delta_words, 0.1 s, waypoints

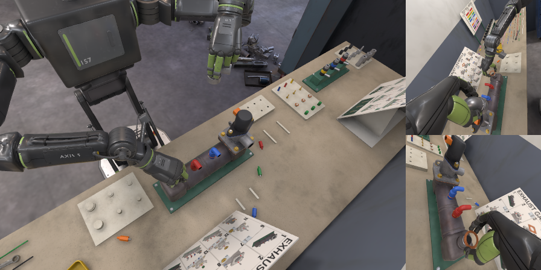R -59 664 256, 0 100 0, 99 0 -16, 38, tips 15 20 124, 24 72 125, 6 73 125, -10 40 62, -21 40 56. L 59 418 475, 0 100 0, 16 0 99, 24, tips 16 -27 124, 23 -66 125, 7 -66 125, -10 -43 55, -22 -42 50. Base. Camera 821, 5 85 53, 100 -6 0

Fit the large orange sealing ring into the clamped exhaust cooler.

R down 14 away 1 tipaway 0 close 14t500503500i499499499m500497499r500500500l501500501 L right 0 tipaway 0 close 15t503474491i498512496m499513495r500501501l501501501 B500500500
